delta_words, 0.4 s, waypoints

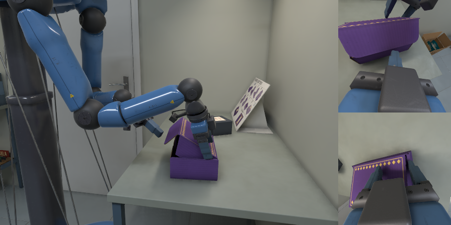R 133 307 743, 32 92 23, -18 29 -94, 75. L -40 289 847, 70 53 -48, -57 0 -82, 0. Base. Camera 412, 0 24 97, 100 0 0

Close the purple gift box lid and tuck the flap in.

R left 1 down 7 tipaway 0 L right 48 down 10 near 6 B500500500
